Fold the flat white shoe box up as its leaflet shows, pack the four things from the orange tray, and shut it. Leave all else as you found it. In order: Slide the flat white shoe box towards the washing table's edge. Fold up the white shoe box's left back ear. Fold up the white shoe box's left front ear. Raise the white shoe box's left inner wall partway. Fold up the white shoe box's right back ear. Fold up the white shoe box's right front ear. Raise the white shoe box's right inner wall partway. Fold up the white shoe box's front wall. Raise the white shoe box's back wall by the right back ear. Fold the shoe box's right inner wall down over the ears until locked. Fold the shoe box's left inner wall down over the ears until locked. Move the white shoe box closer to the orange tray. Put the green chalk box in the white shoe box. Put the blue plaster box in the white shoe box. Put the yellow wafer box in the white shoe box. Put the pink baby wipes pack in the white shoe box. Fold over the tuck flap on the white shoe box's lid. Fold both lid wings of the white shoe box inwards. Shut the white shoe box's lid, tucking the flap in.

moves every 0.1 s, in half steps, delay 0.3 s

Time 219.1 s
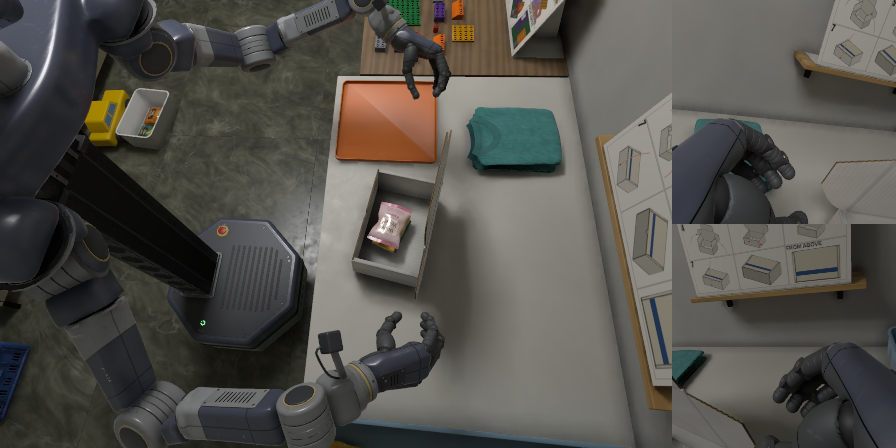C567 R517670270522562576598489481029t515525624i521569625m504569625r487570622l472572609e409673237 L532672397506558419400508498029t515475624i521431625m504431626r488430622l473428609e431676441

hold
R496474525486506497500t500502500i500498500m500498500r500498500l500498500 L491524464504496491500
R494448548470510496500t500503500i500499500m500499500 L485548428509494482500
R492436556464512495500t500501500i500498500m500499500 L480554411511494479500e462556461
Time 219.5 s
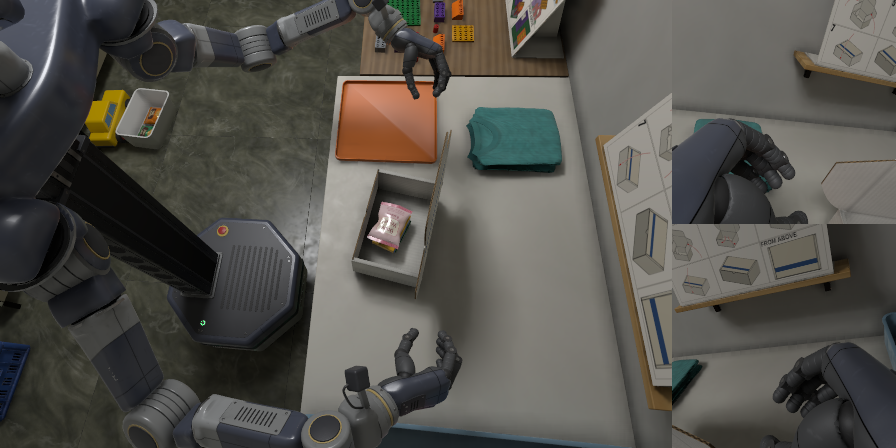C567 R520672266522558578597492479029t515525624i521569625m504569625r487570622l472572609e410672237 L532672397506558419400508498029t515475624i521431625m504431626r488430622l473428609e431676441

R492436556464512495500t500503500m500499500 L480552411511494479500e464550460
R493438559463510497500t500499500i500501500m501500500 L481552412511494479500m500499500e465548453
R495440558463510497500i499500500 L482554415511494479500e465544449
R496446561464512495500t500499500 L484550429509494482500e467534454
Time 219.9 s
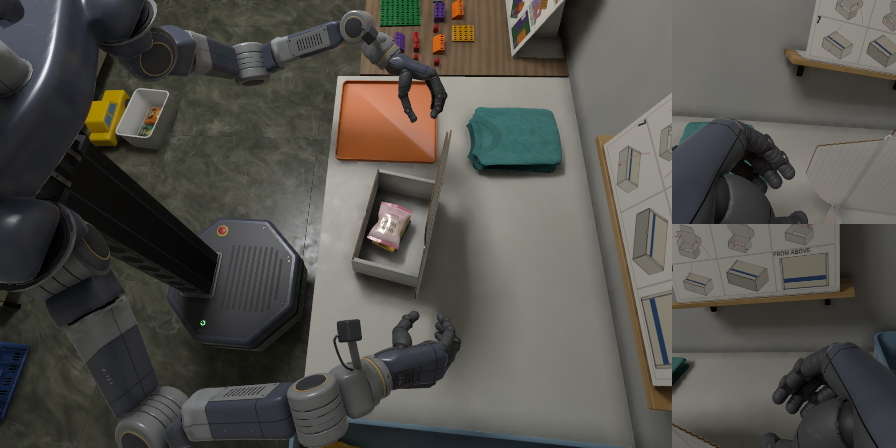C567 R519662275529572563595484475026t515527624i521568625m504568625r487568622l472570609e412663232 L530682382517562424402521495029t515475624i521431625m504431626r488430622l473428609e423688433

R496452565464512495500i500499500 L487546446505496485500e473526464
R501454579469510495500m499500500 L492538471
R505460592473508495500e579432547 L496532491
R510470601475508496500e581436561 L497530501
